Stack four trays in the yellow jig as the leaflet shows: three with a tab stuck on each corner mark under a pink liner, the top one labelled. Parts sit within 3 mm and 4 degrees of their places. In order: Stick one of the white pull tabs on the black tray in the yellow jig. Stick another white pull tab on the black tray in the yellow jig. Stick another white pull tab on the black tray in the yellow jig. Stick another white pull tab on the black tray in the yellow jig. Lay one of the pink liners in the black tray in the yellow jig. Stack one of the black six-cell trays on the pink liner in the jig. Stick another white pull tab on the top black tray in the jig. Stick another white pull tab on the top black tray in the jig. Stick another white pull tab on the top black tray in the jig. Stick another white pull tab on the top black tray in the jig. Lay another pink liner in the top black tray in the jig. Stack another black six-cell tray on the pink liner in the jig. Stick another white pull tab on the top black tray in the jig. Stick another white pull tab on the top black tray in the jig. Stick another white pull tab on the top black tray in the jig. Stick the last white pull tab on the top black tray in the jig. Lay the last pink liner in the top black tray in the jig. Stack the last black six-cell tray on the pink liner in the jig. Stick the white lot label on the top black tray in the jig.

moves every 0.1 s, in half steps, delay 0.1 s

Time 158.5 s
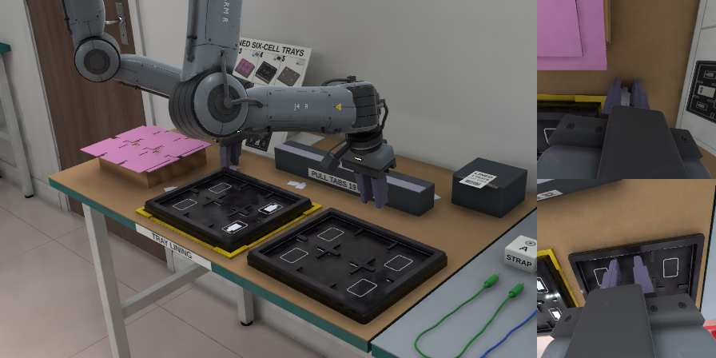C525 R543663558515598514571500429025e473586494 L463684662484596522580499560019e402597619

hold
hold
hold
hold
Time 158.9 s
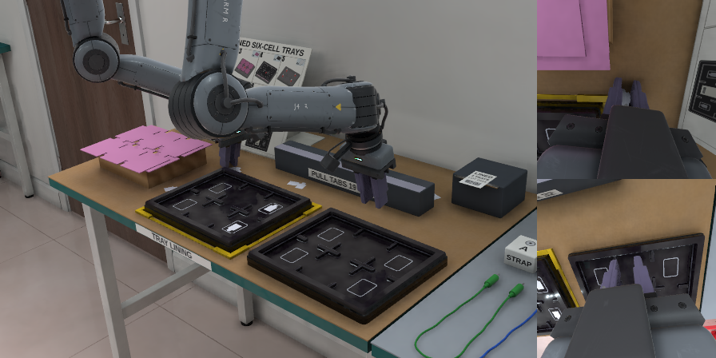C525 R543663558515598514571500429025e473586494 L463684661483596522580500560017e401597619

L504500498500508500500
L510500499500518500500
L514500500500526500500
L518498500500532500500
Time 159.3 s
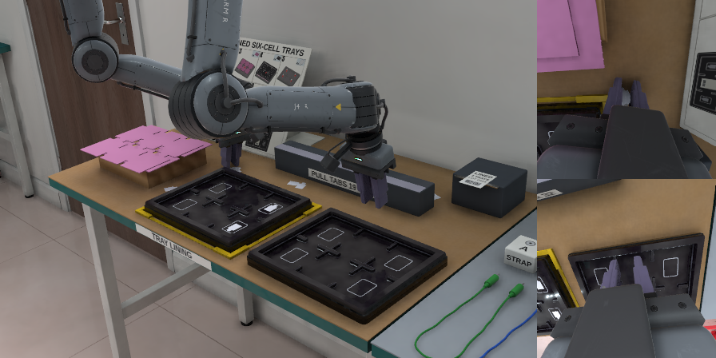C525 R543663558515598514571500429025e473586494 L465684661486596524587500550017e400597620

L520500498500536500500
L522500498498538500500
L522500498498538500500
L522500500500536498500
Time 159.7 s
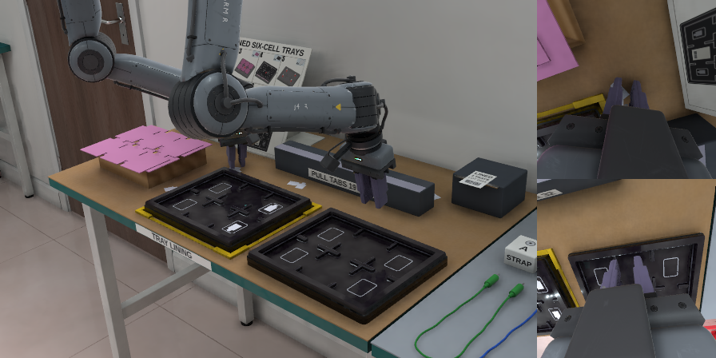C525 R543663558515598514571500429025e473586494 L470684661493596526597501524017e398597622

L522500498500536498500e484498514
L522500498500538500500e486498515
L522500498500538500500
L523500496500538500500
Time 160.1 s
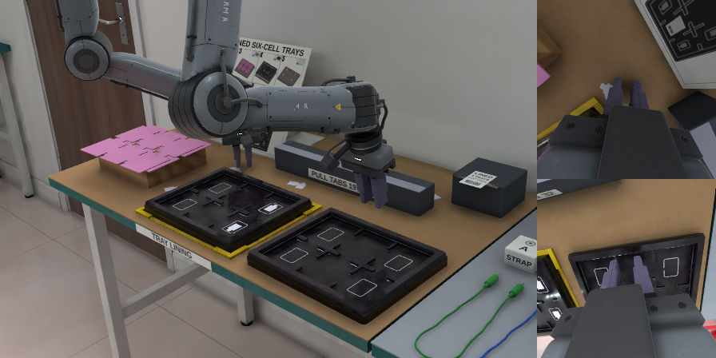C525 R543663558515598514571500429025e473586494 L475684660501596527600500495017e396596624

L523500496500538500500
L522500498500538498500
L523500496500538498500
L521500496500538500500
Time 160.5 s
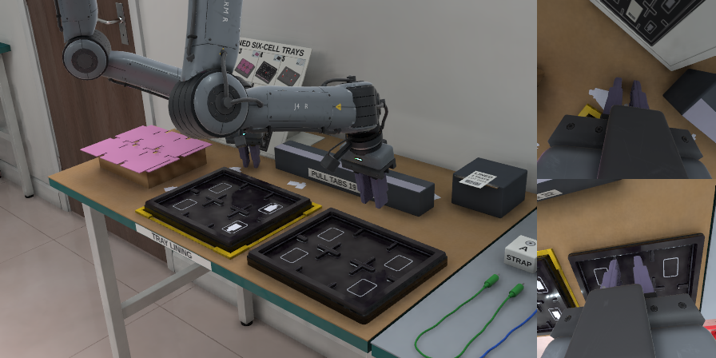C525 R543663558515598514571500429025e473586494 L480684660509596526594500466017e394596626

L521500496498536500500
L519500496498532500509
L510500497500520500500
hold
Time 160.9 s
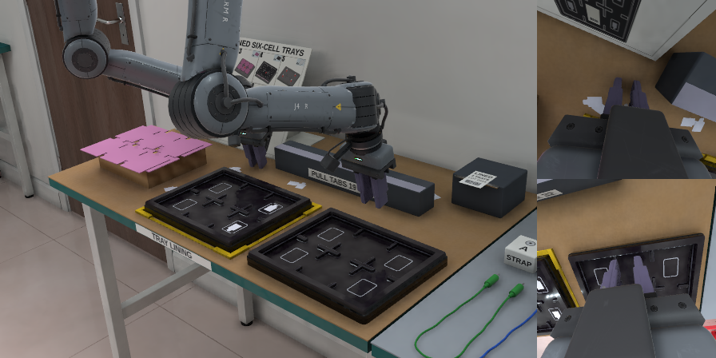C525 R543663558515598514571500429025e473586494 L483684659515596523584500446017e394596628

hold
hold
hold
L500498498
L500492500
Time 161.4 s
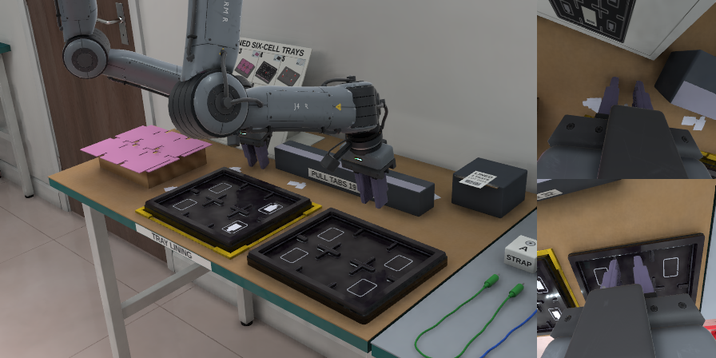C525 R543663558515598514571500429025e473586494 L483684659515596523584500446026e394596628

L500486500500498500506
L498488498496484502500
L498492496494470503510
L499494494492466503500
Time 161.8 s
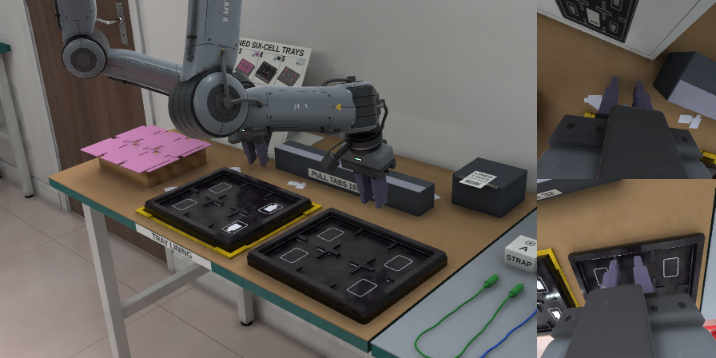C525 R543663558515598514571500429025e473586494 L483682658512597522588500453026e395596626

L496494496492464503512
L497496494492464503500
L499496494492464503503
L499496494492464503500
